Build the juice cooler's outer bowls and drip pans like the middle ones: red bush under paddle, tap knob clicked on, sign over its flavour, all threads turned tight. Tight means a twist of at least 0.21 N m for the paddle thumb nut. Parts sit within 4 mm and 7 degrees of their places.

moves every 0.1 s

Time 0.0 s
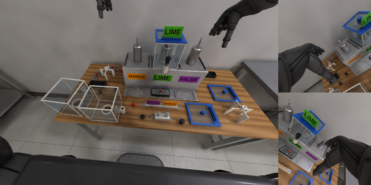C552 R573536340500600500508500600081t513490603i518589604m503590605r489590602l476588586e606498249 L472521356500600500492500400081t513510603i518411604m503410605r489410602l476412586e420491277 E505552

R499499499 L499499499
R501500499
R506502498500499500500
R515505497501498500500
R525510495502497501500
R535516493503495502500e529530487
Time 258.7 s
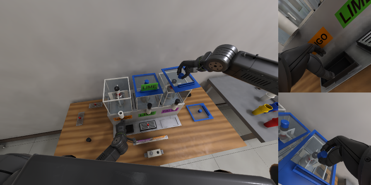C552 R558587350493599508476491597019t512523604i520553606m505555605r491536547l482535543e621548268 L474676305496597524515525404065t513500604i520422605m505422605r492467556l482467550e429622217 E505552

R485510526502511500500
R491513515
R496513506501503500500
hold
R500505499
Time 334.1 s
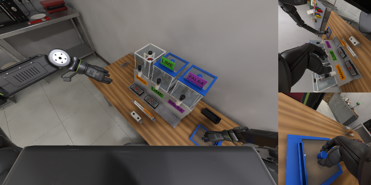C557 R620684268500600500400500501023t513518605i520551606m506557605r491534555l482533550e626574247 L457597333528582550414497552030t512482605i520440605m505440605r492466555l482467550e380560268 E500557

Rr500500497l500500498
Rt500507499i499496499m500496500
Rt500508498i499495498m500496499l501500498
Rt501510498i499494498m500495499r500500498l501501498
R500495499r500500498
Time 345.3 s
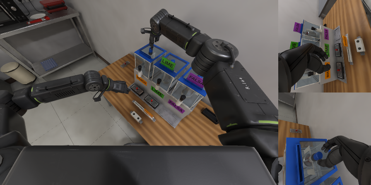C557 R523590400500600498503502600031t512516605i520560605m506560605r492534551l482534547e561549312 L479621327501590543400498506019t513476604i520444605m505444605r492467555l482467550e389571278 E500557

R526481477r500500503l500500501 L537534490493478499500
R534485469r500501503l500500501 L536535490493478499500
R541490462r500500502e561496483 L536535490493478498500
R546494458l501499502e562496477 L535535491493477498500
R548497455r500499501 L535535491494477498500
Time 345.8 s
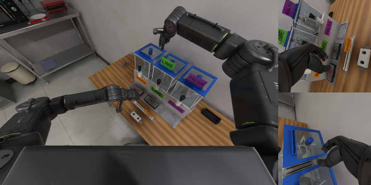C557 R538585387500600500503500600032t512517605i519561605m505561606r492534555l482533549e584546306 L494636323491595531404499474021t513477605i520444605m505444605r492467555l482467550e402587283 E500557

R549500454 L534536491494477497500e541543497
R548500455 L534535491494478497500
R548501455 L533536491494478496500
R545504458 L533537490494478496500
R541505461 L533536491494478495500
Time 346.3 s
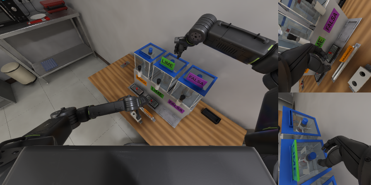C557 R559586368500600499503501600032t512517605i519561605m505561606r492534555l482533550e608547290 L509652320488598518418500443021t513477605i520444605m505444605r492467555l482467550e420605280 E500557

R534506468 L530536491495480496500
R526506474 L526535493496482496500
R516504483 L520533494497485497500
L514529495498489497500
R500500497499500500500 L508524496499493498500
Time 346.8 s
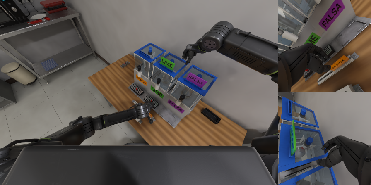C557 R568588360499600499503501600032t512517605i519561605m505561606r492534555l482533550e616548280 L519666317490599510433501426021t513477605i520444605m505444605r492467555l482467550e435615273 E500557

L503518498
L500511498
hold
hold
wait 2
L499499500
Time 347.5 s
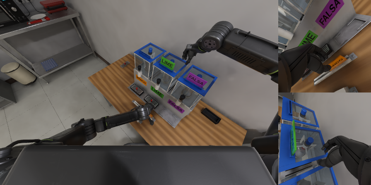C557 R568588360499600498503502600032t512517605i519561605m505561606r492534555l482533550e617548280 L519670316490599510434501425021t513477605i520444605m505444605r492467555l482467550e437617271 E500557

R499499499
R498499499
R497499500 L499499500
hold
hold
hold
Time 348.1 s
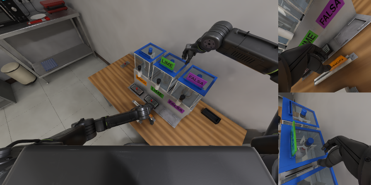C557 R567588360499600498503502600032t512517605i519561605m505561606r492534555l482533550e616548280 L519670317490599510434501425021t513477605i520444605m505444605r492467555l482467550e437616271 E500557

L499504500
L499509500
L499516500e504500501
L499519499500500500500t500496500i500502500m500503500
L499517499t500494500i500504500m500505500
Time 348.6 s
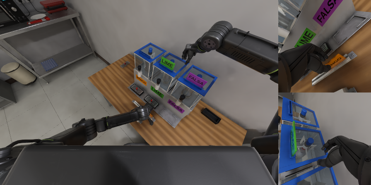C557 R567588360499600498503502600032t512517605i519561605m505561606r492534555l482533550e616548280 L519675317490599510434501425019t513477605i520445605m505445605r492467555l482467550e438617271 E500557

L499511499t500494500m500505500
L500505499t500495500i500504500m500506500
Lt500495500i500504501m500505500
Lt500495500i500504501m500506500
Lt500495500i500506500m500506500
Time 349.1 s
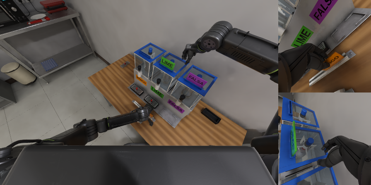C557 R567588360499600498503502600032t512517605i519561605m505561606r492534555l482533550e616548280 L519678317490599510434501425004t513468605i520451606m505453606r492467555l482467550e439617270 E500557

Lt500499499i500507499m500501499
Lt500494498i499503499m500503498
Lt501486494i499504497m499506496r500499498l501500498
Lt502479491i498507496m499509495r500500497
Li498508496m499510495l501500498
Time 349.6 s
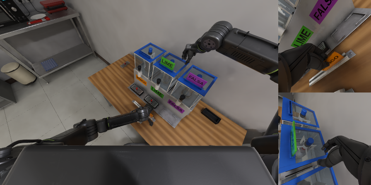C557 R567588360499600498503502600032t512517605i519561605m505561606r492534555l482533550e616548280 L519678317490599510434501425000t512466604i520455605m505454605r492466553l482467549e439617270 E500557

Lr500500498l501500498
Lr500500498
Lr500500498l500500498
Lr500500498l500500498
hold
L499500498r500500498l500499498
hold
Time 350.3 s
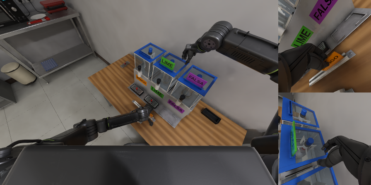C557 R567588360499600498503502600032t512517605i519561605m505561606r492534555l482533550e616548280 L519678317490599510434501425000t512466604i519455605m505454605r492467549l482467544e439617270 E500557

hold
L499499499
Lr500499499l500499499
hold
L499497499
L499493499
L499486500i499508497r499499499
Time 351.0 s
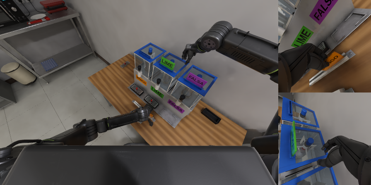C557 R567588360499600498503502600032t512517605i519561605m505561606r492534555l482533550e616548280 L519677317490599510434501425000t512466604i519455605m505454605r492466548l482465543e439617270 E500557

L499480501
L499472504
L498465508
L498457513501500501500
L497450518e497486523
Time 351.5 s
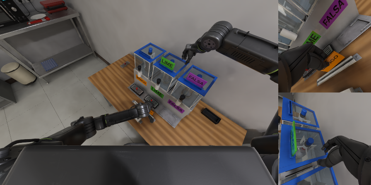C557 R567588360499600498503502600032t512517605i519561605m505561606r492534555l482533550e616548280 L519665319490599510434501424000t512466604i520455605m505454605r491465547l482465543e436615274 E500557

L497444522501500502500e498482527
L497440525501500502500e500480529
L497438526e502479529
L497438527502500501500e503476531
L496438528502500501500e500465538
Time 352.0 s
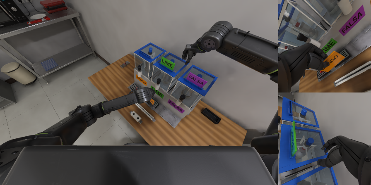C557 R567588360499600498503502600032t512517605i519561605m505561606r492534555l482533550e616548280 L518639330488599512434501425000t512466604i520455605m505454605r491465547l482465543e436606285 E500557

L496440530502500502500e497452544
L495441533502500502500e495440546
L495443535502500502500e496434543
L495445537502500502500e496431537
L494446539502500502500e499429531
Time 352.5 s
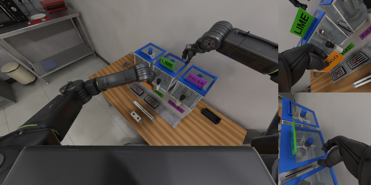C557 R567588360499600498503502600032t512517605i519561605m505561606r492534555l482533550e616548280 L516615345485598515434501425000t512466604i520455605m505454605r491465547l482465543e435582304 E500557

L494446541502500502500e500429524
L494446542502500502500e504431518
L494447543502500502500e509444512
L494449544503500502500e514456508
L494454546503500502500e517462505
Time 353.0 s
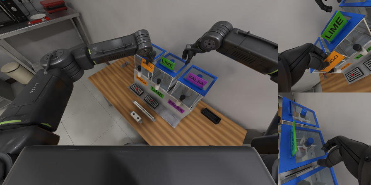C557 R567588360499600498503502600032t512517605i519561605m505561606r492534555l482533550e616548280 L514592364481597517434501425000t512466604i520455605m505454605r491465547l482465543e437555311 E500557

Re499499502 L494458549503500503500e523467503
L493467549503500503500e528475503
L494477547503500502500
L494489540503500502500
L495499531503500501500
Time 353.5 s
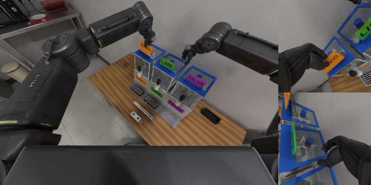C557 R567589360499600498503502600032t512517605i519561605m505561606r492534555l482533550e616549279 L512579385478595520434500425000t512466604i520455605m505454605r491465547l482465543e448545312 E500557

L496508519503500501500
L497512509
L498511502
hold
L499503498
